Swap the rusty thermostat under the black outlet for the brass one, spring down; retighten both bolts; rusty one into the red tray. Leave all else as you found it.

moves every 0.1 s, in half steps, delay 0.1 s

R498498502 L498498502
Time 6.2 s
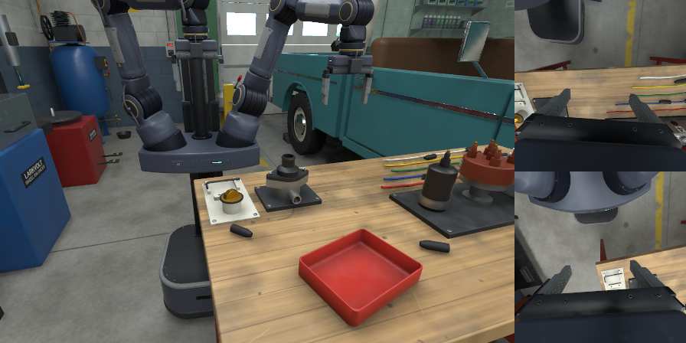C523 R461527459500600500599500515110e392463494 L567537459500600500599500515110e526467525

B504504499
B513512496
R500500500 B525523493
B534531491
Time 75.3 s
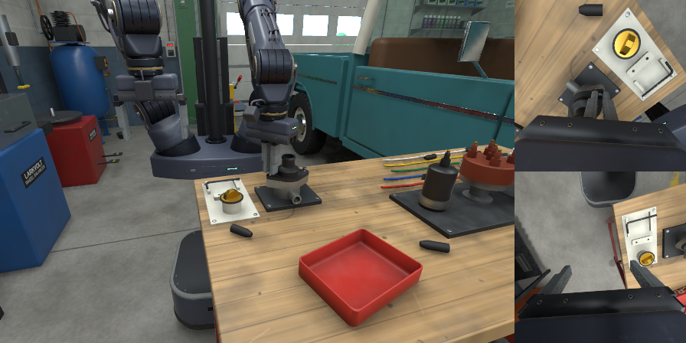C523 R448544396500600500599500512110e409469463 L511567402499600500418499558009e501472471

hold
hold
hold
L500494502
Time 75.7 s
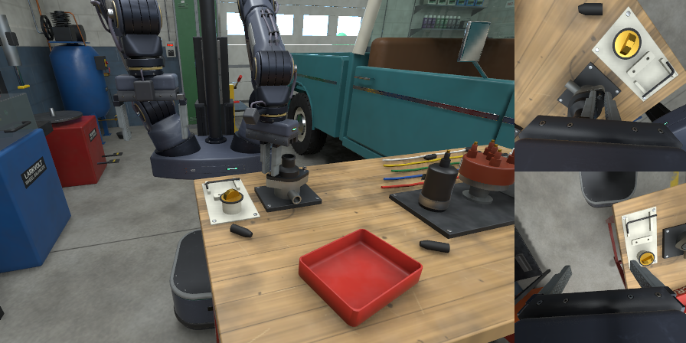C523 R448544396500600500599500512110e409469463 L511568402499600500418499558015e501472471

L500488502498504500500
L500476502498514500500
L500466502500528500500
L500456502500552498500
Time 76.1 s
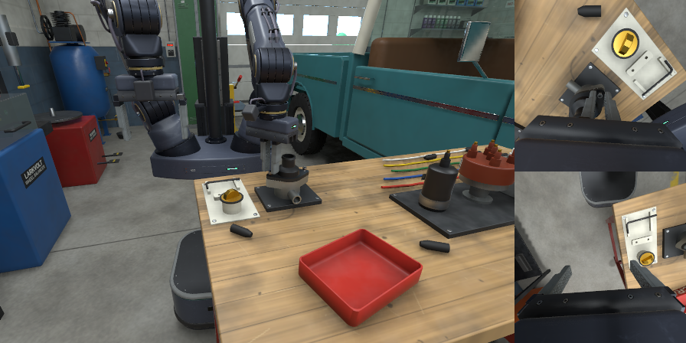C523 R448544396500600500599500512110e409469463 L511565402499600500420500561015e502471472

L502454502500574500500
L504454502500592500500
L508460504500598500500
L516470507500602500500
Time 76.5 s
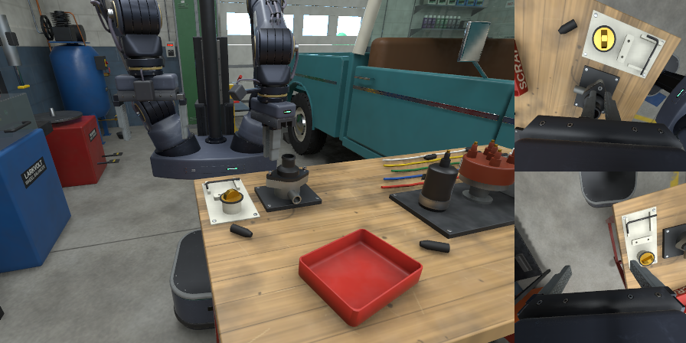C523 R448544396500600500599500512110e409469463 L511557402500600500457500590015e508469475

L525478510500604500537
L535488512500604500500
L537498512500602500500
L533504512500604500500
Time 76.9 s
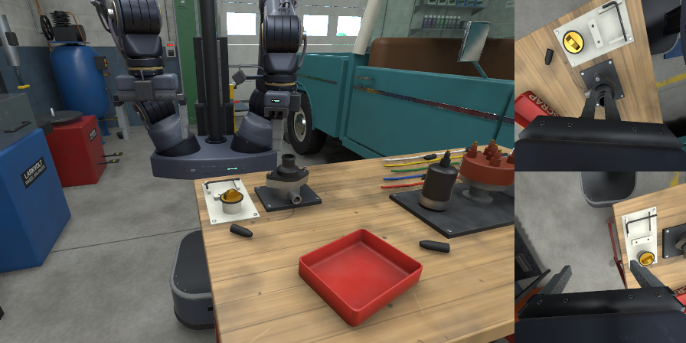C523 R448544396500600500599500512110e409469463 L516552403500600500527500596016e517468478

L523508509500600500500
L514512507500592500500
L508514504500582500500
L502510502500560500500
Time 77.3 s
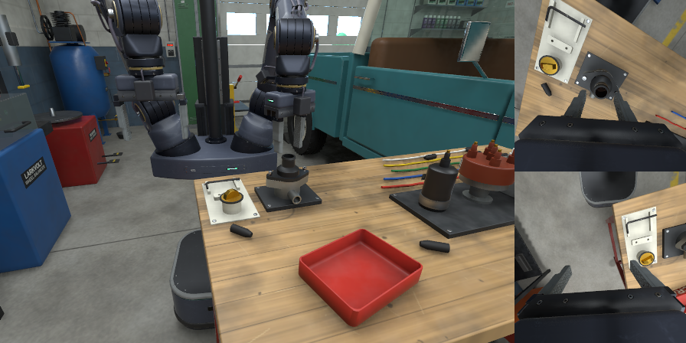C523 R448544396500600500599500512110e409469463 L521554405500600500583500556052e524469479

L500506502500538500500
L498502502500518500500
hold
hold
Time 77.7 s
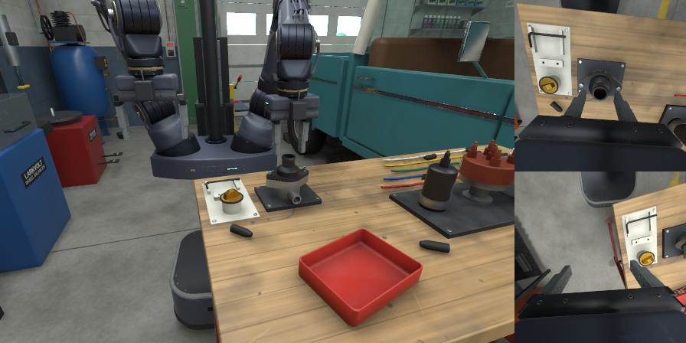C523 R448544396500600500599500512110e409469463 L522555405500600500596500528052e526469478

L500504502
L500512502
L500524502
L498532502
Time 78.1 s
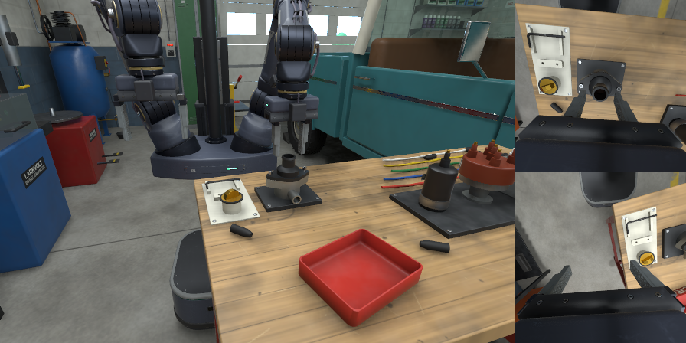C523 R448544396500600500599500512110e409469463 L522557405500600500596500528052e526469478

L498528502
L500518502498500500460
L500508502498500500460
L500502504500500500460
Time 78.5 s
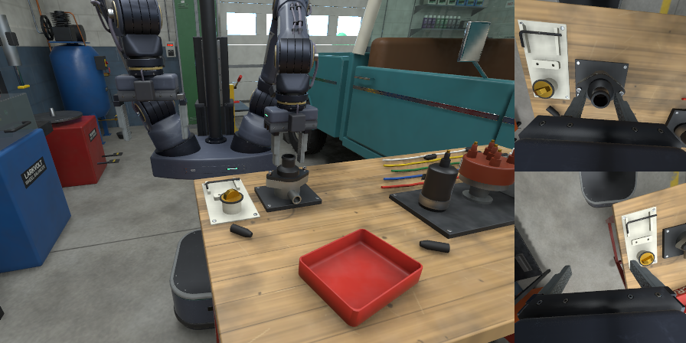C523 R448544396500600500599500512110e409469463 L521562405500600500596500528052e526470476

hold
L498498502500500500460
L500498502500500500490
L500498502500500500490
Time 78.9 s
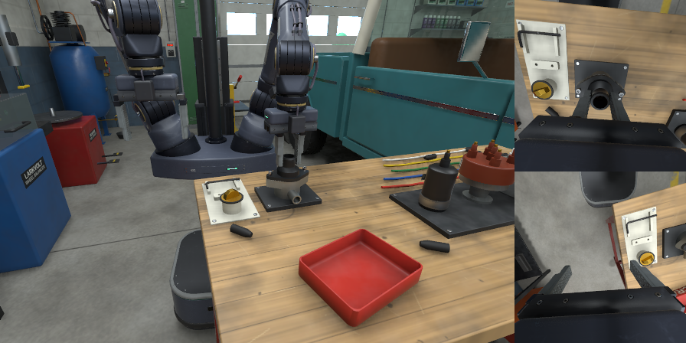C523 R448544396500600500599500512110e409469463 L521563405500600500596500528035e526470476

L500498502500500500490
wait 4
L498494502
L498488502
L500484500
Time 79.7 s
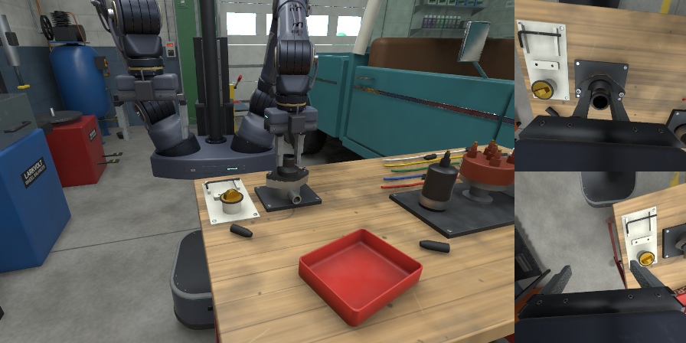C523 R448544396500600500599500512110e409469463 L521562405500600500596500528034e526470476

L500486502
L500490502
hold
hold
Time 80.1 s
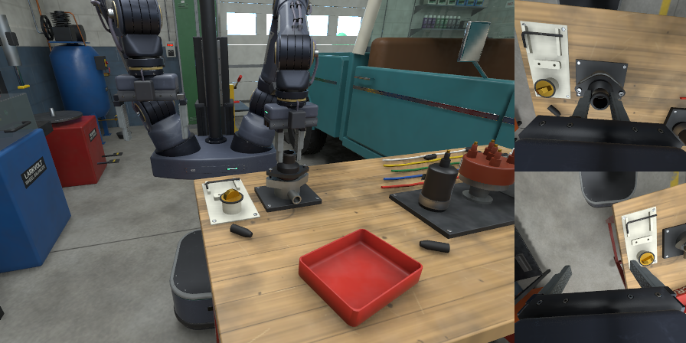C523 R448544396500600500599500512110e409469463 L521560405500600500596500528034e526470477

hold
R510500505500494500460 L500488502
R526502506500486500460 L500476502
R552504509500472500460 L504458504
R574506510500460500500 L514448507
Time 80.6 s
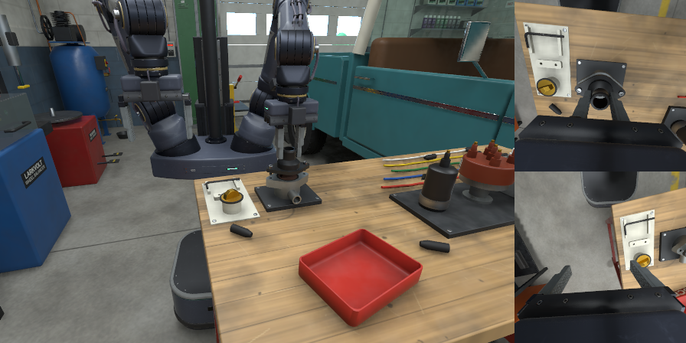C523 R452544397500600500598500518109e410470462 L521557405500600500596500528034e526469478

R597510516500450500460 L535444518
R607512516500444500460 L556454527
R615512517500440500460 L582470539
R615510517498438498460 L599484546
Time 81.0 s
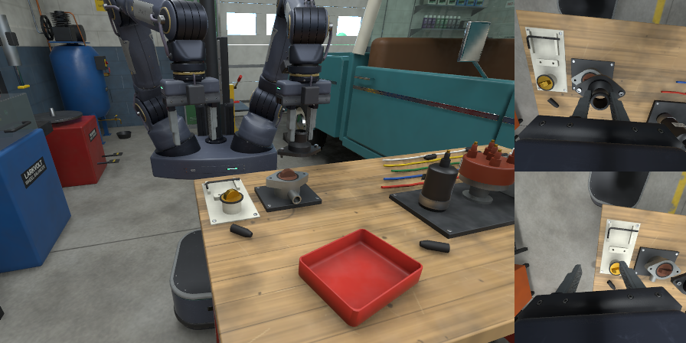C523 R472547399500600501585500552064e419472457 L530547409500600500596500528034e529468484

R615512517498438498500 L607492550
R613512517500440498500 L609492551
R611512517500440500500 L607494550
R613512515500438500500 L611492551
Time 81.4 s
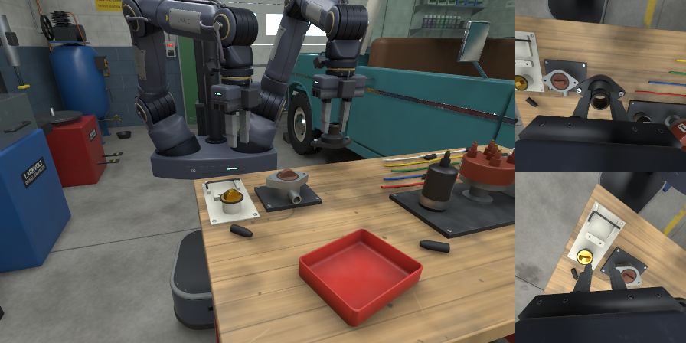C523 R495549402500600500556500583030e433479451 L552546418499600500596501528034e535467492

R607514516500438500500 L611492551
R593518514498442498500 L607492548
R570528510498442498500 L605494550
R548536509500442498500 L603492548
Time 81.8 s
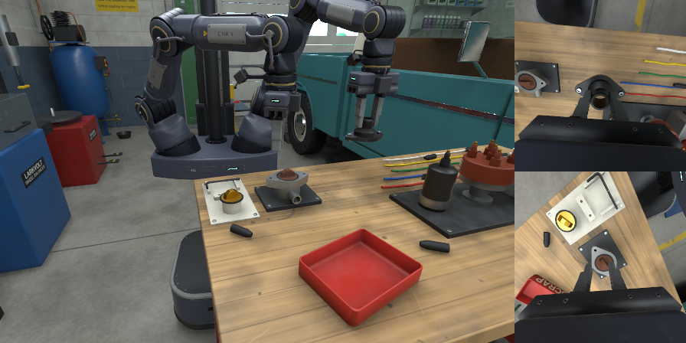C523 R517553404500600500515500599030e449490447 L575545428499600500596501528034e540468496

R524542505500446500500 L595492546
R506542502500452498500 L582494539
R498532502500466498500 L560496530
R498520502500478498500 L537496518
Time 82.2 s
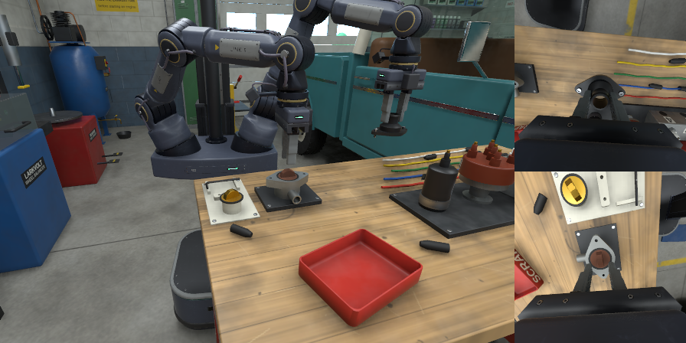C523 R521561405500600500478500598030e454496445 L594544436499600500596501528034e543469494

R498508502 L516496509
hold
hold
hold
hold
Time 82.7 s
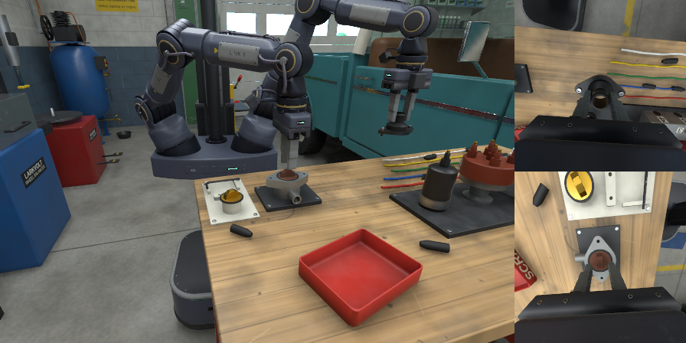C523 R522563405500600500472500596030e454497444 L598544438500600500596500528034e544470493

hold
L496496502
R496498502
hold
L496498502
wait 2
R498504502 L498496502
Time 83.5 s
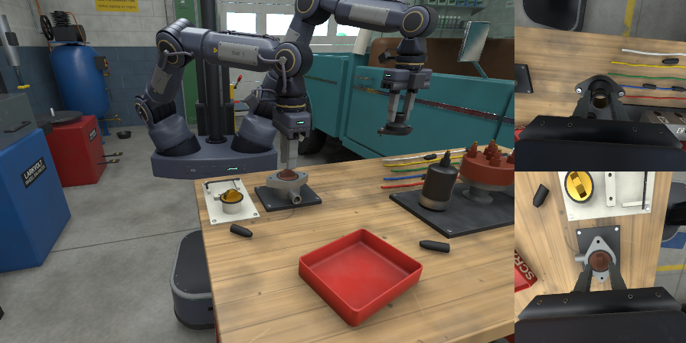C523 R521563405500600500472500596030e453496444 L597544438500600500596500528034e544470493

R498510500
R498520500498498502500
R500526500
R500524502500498500500
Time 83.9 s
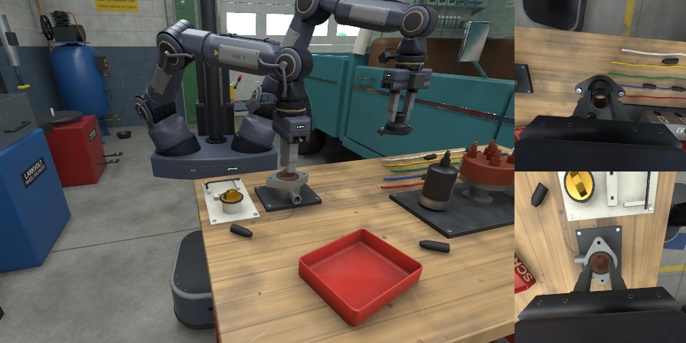C523 R521566405500600500472500596030e454497444 L597544438500600500596500528034e544470493

R498516500500500498470
hold
R498500502500500500500
hold
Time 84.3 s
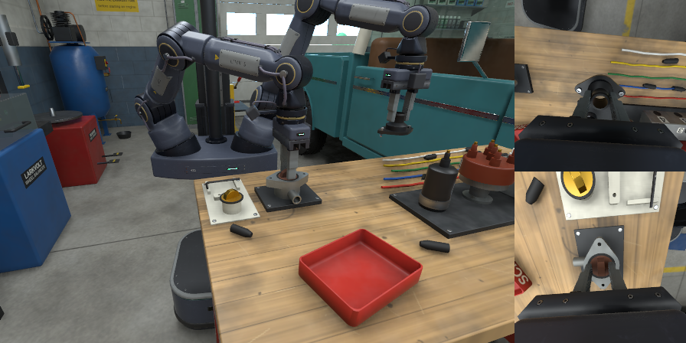C523 R522569404500600500471500596030e454498443 L597544438500600500596500528034e544470493

hold
hold
hold
hold
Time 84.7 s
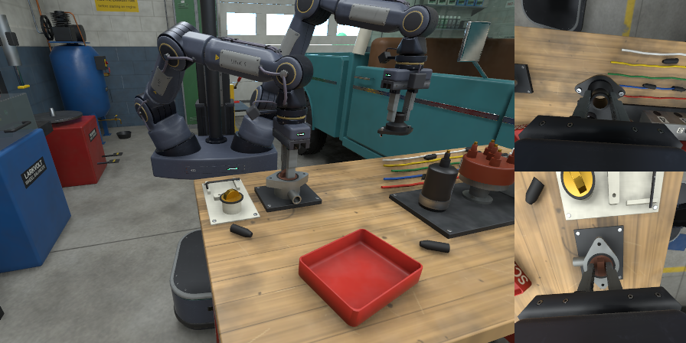C523 R522569405500600500471500596014e454498443 L598544438500600500596500528034e544470493

hold
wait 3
R498494500
R498488500
R498470500
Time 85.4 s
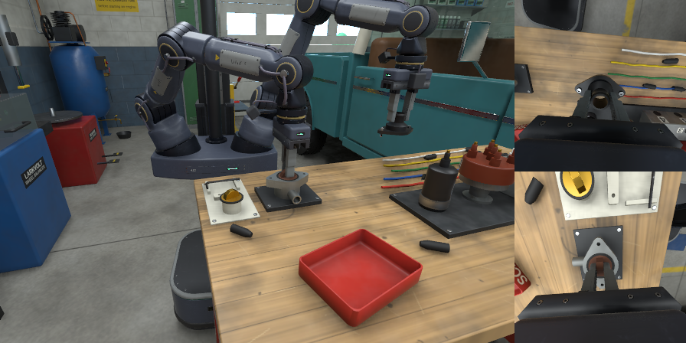C523 R521569405500600500471499596012e454498443 L598544438500600500596500528034e544470493

R502454502498504500500
R509446513500514500500
R519448523500530500500
R536460540500554500500
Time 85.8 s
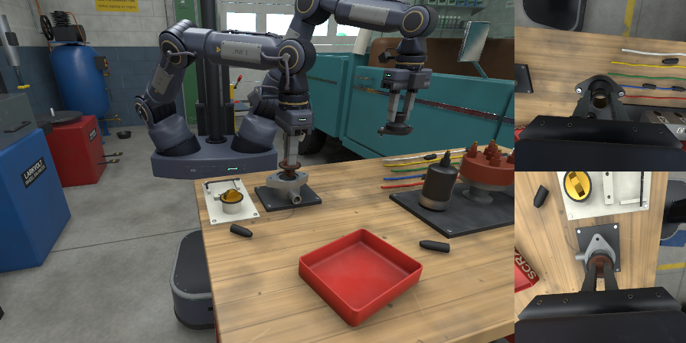C523 R523560406500600500478500597012e455497445 L597544438500600500596500528034e544470493

R549478553498576500500
R560496564500592500500
R562506566500598498500
R558520564500602500500
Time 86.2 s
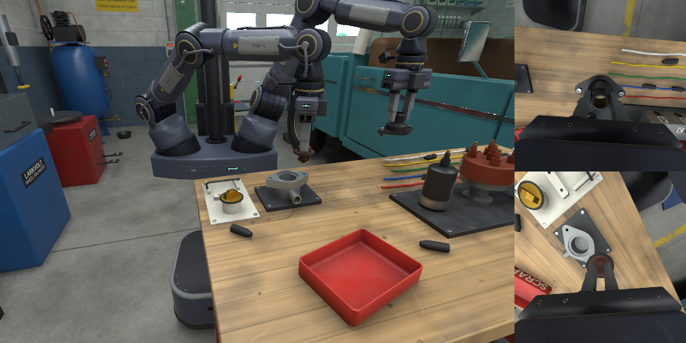C523 R534557416500600500532500595012e463498452 L598544438500600500596500528034e544470493

R549532553498596500500
R536552540500586500500
R523562525500568498500
R509564513500542498500
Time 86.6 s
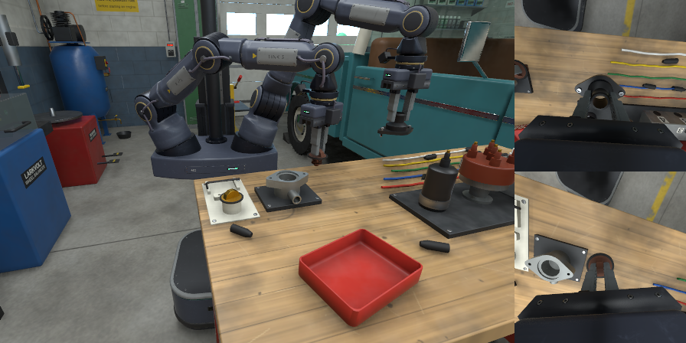C523 R544565426499600500582501557012e472502459 L598544438500600500596500528034e544470493

R504552506500522498500
R500540504
R498524502
R498512502
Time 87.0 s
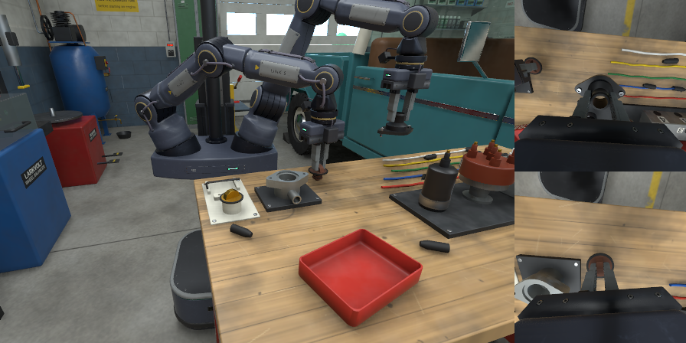C523 R545576427500600500590500544012e474505459 L598544438500600500596500528034e544470493

hold
R498500502
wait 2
R496500502498500500518
hold
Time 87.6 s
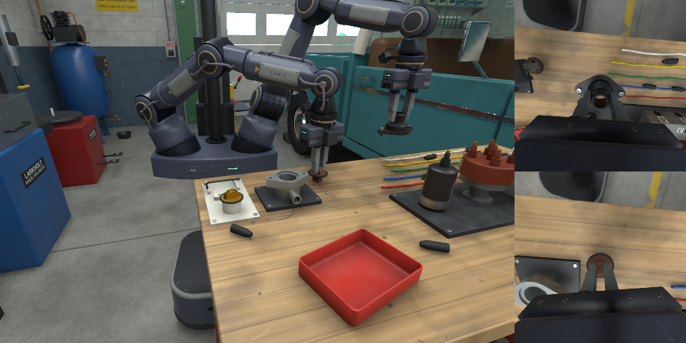C523 R545577427500600500590500544012e474505458 L598544438500600500596500528034e544470493

hold
hold
hold
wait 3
R498490502
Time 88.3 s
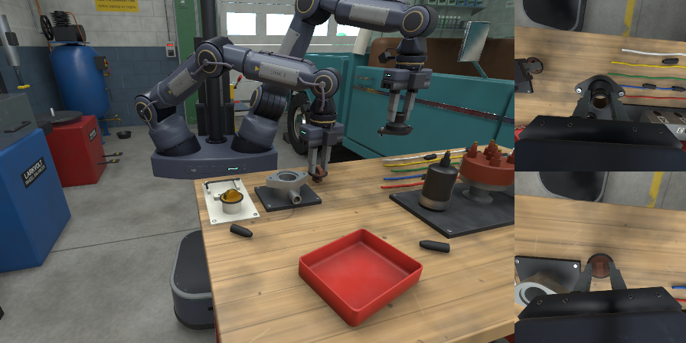C523 R545577427500600499590500544030e474505459 L598544438500600500596500528034e544470493

R498478502500502500500
R496458500500508500500
R488444495500516500500
R471440482500528500500
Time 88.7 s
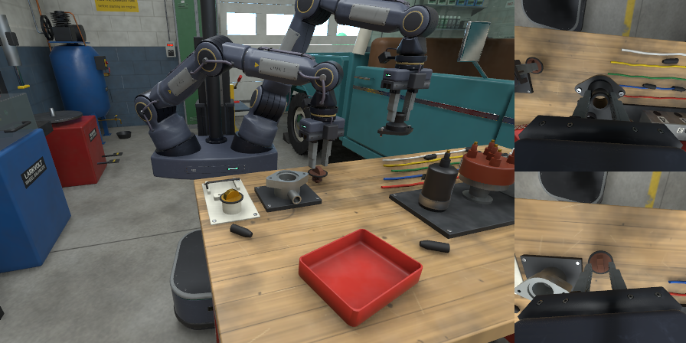C523 R544571427500600500591500541030e473504459 L598544438500600500596500528034e544470493

R452448469500538500500
R427464452500548500500
R411480441500552500500
R402492434500554500500
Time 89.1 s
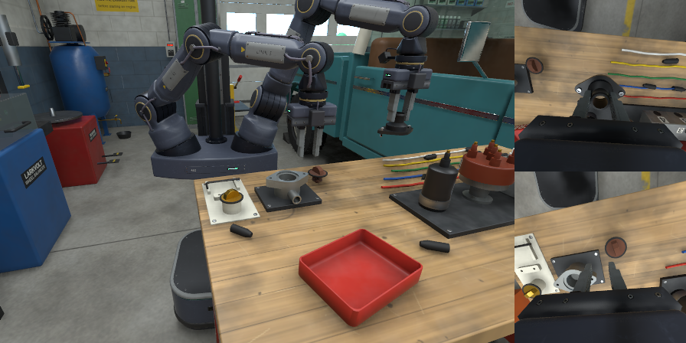C523 R533563419500600500599500514030e467496458 L598544438499600500596500528034e544470493

R400494432500554500500
R396496430500556500500
R398496432500554500500
R396496430500554500500
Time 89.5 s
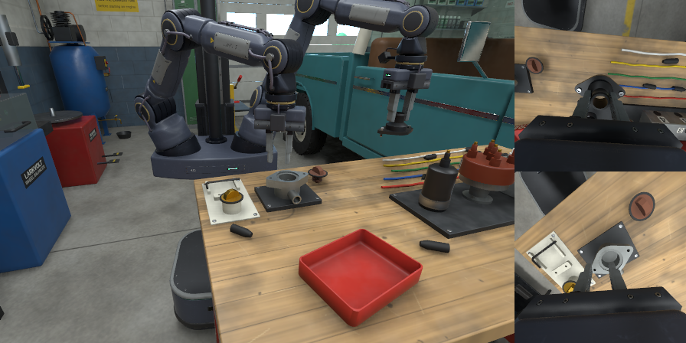C523 R513562405500600500597500475030e454488454 L598544438500600500596500528034e544470493

R402496434500554500500
R411504441500554500500
R425514451500554500500
R450524467498548500500
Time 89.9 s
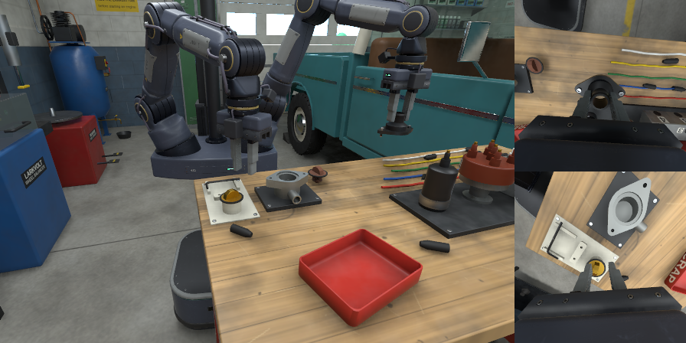C523 R494562392500600500580500441030e445485450 L597544438500600500596500528034e544470493

R471528482498542500500
R486526493500530502500
R494520500500520502500
hold
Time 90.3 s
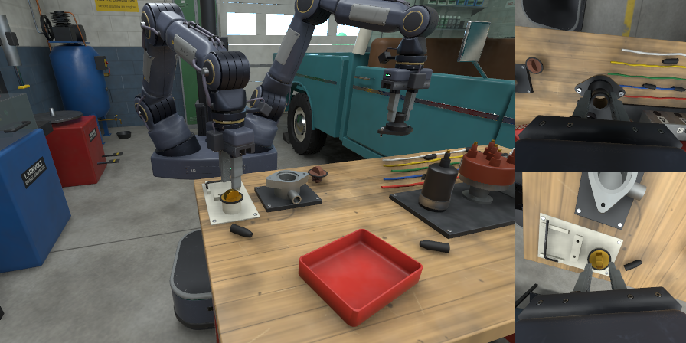C523 R489568388500600500562500421030e444486448 L598544438500600500596500528034e544470493

R498502502
hold
hold
R498504502
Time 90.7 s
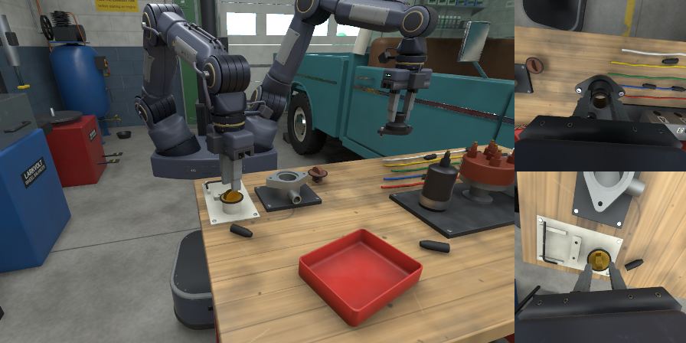C523 R489569388499600500560500420030e444486448 L597544438500600500596500528034e544470493

R498510504500500498500
R498520504
R498524504
R498524504
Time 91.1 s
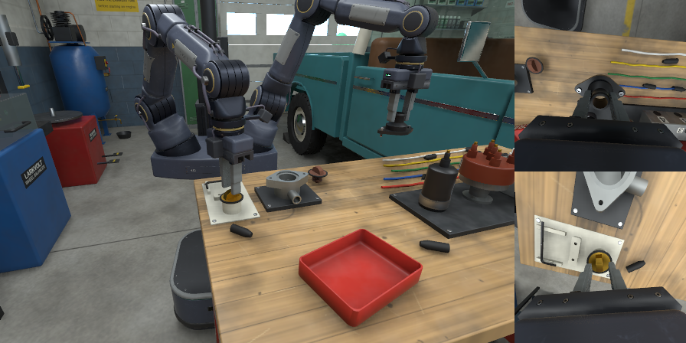C523 R489572388500600500560500420030e444486448 L597544438500600500596500528034e544470493

R498516504500500500470
hold
hold
hold
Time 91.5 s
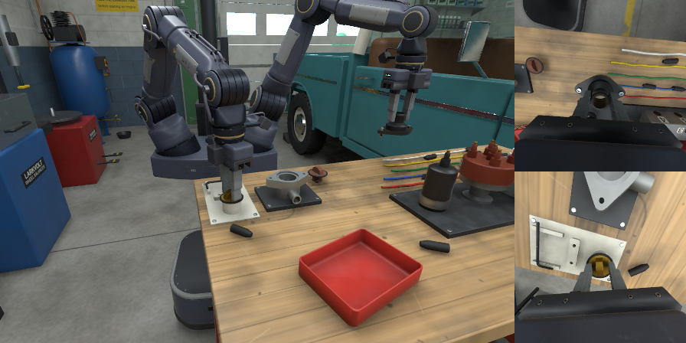C523 R489575389500600500560500420030e445487447 L598544438500600500596500528034e544470493

hold
hold
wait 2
R498494502
R498488500
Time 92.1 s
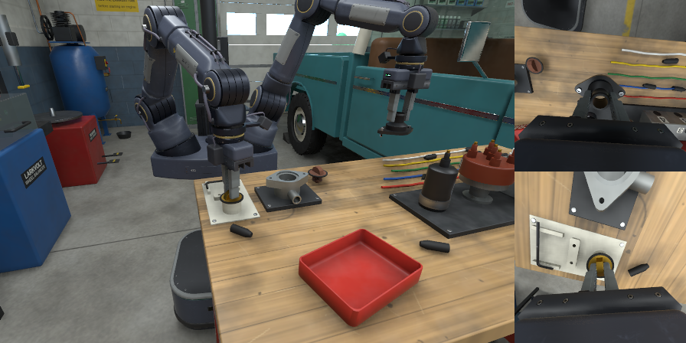C523 R489575389500600500560500420012e445487447 L598544438500600500596500528034e544470493

R498472500
R498456502
R502438506
R512432509
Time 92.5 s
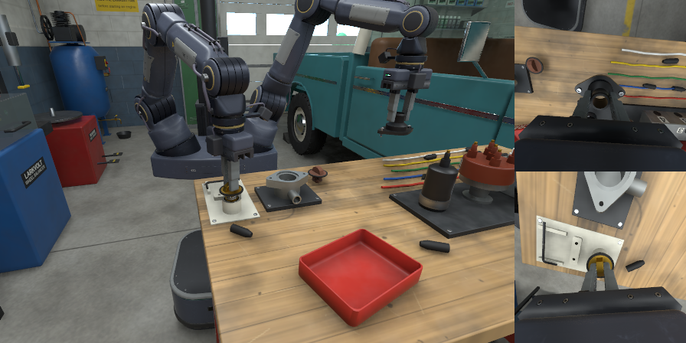C523 R489569389500600500560500420012e444486448 L598544438500600500596500528034e544470493

R531440518
R552456529
R576476541
R589490547
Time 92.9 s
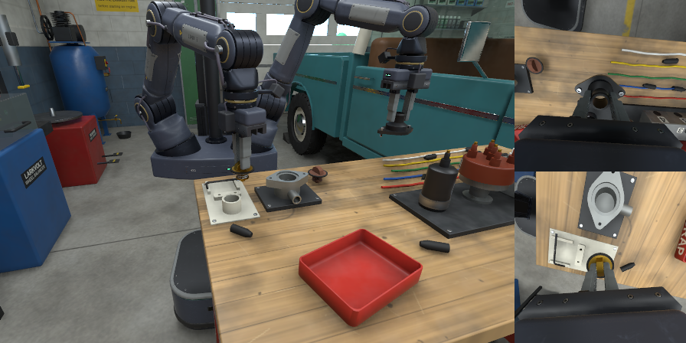C523 R497558393500600500560500420012e446485451 L598544438500600500596500528034e544470493

R595500550
R591504549
R574514540
R552524529
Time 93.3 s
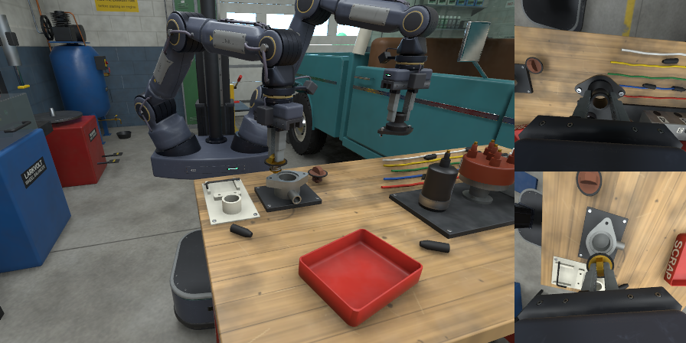C523 R516558402500600500560500420012e457490454 L598544438500600500596500528034e544470493

R527530516
R512532509
R502526504
R498518502
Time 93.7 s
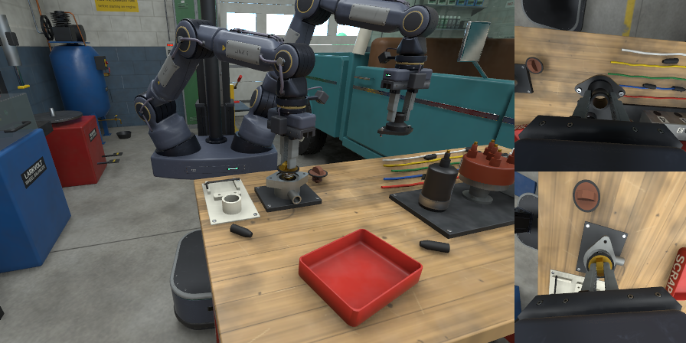C523 R522565405500600500560500420012e462494455 L597544438500600500596500528034e544470493

R498510502
R496508502
R498504502
hold
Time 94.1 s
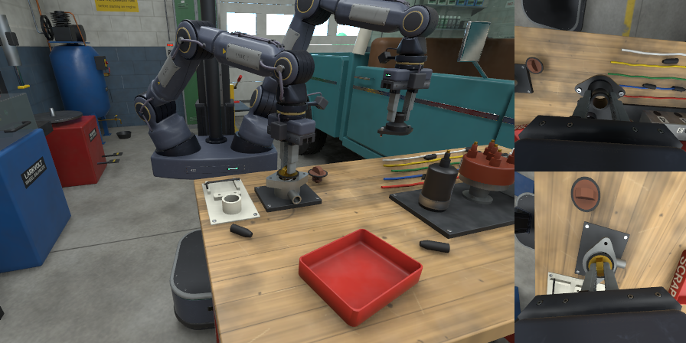C523 R522567405500600500560500420012e462494455 L598544438500600500596500528034e544470493

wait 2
R498502502
R498504502
R496506504
R496504502
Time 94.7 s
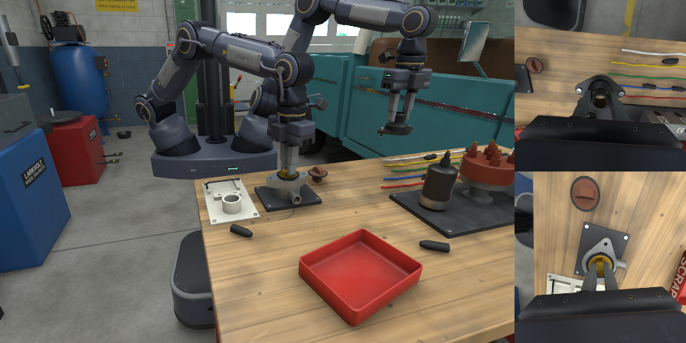C523 R522568405500600500560500420012e463495455 L598544438500600500596500528034e544470493

R498506502
R498508502
hold
hold
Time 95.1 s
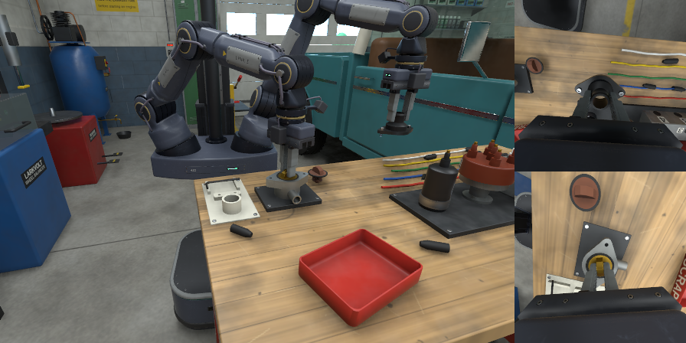C523 R522569405500600500560500420012e463495455 L597544438500600500596500528034e544470493

R498502502500500500518 L488498497
L474498492
R498494502 L451500481
R496482502 L432500472
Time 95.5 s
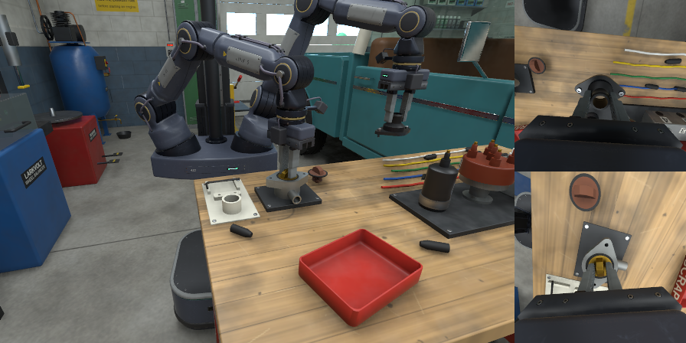C523 R522570405500600500560500420027e463495455 L595544437500600500596500528034e544470494

R494460502 L410502463
R490446501500498500500 L400502460e478492501
R474440500500492500500 L396504458
R450442499500484500540 L394504456
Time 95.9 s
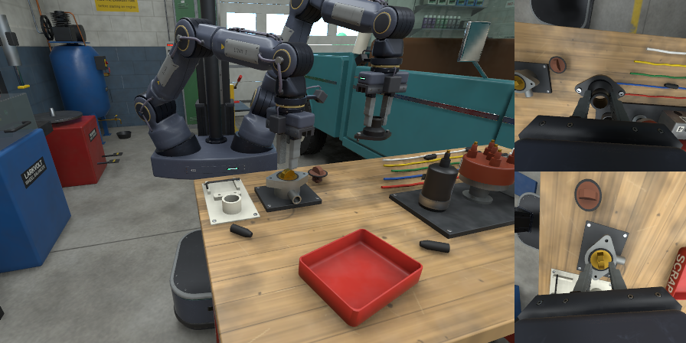C523 R520562405500600500561500421030e462493455 L577546429500600500596500528034e540468496

R422454497500476500540 L394504458
R404468498500470500540 L396502458
R390476498500466500540 L394504456
R388480497500464500540 L396504458
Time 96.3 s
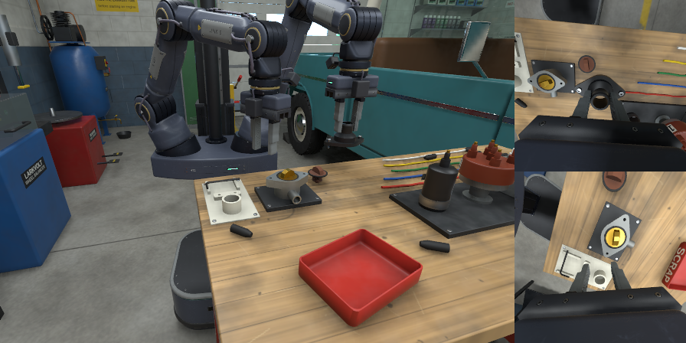C523 R504553404500600500574500433047e450483457 L555547420500600500596500528034e537467494

R388480497500464500540 L396504458
R386480497500464500540 L396504458
R386480497500464500527 L400506458
R386480497500464502500 L410510463
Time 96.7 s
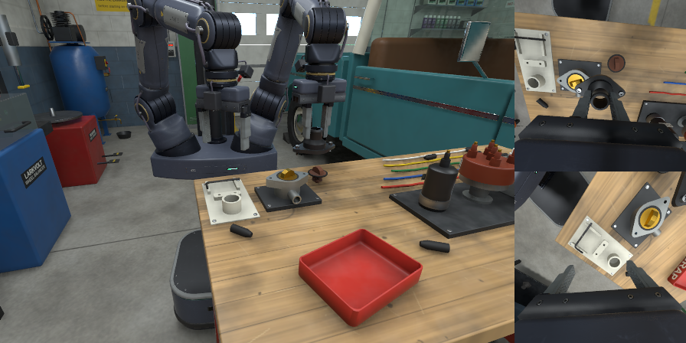C523 R482550404501600500589499454104e432474460 L535548411500600500596500528034e532467487

R386480497500464502500 L428520472
R388482497500466502500 L451528481
R390482498500466500500 L475534490
R388480497500464500500 L490534497
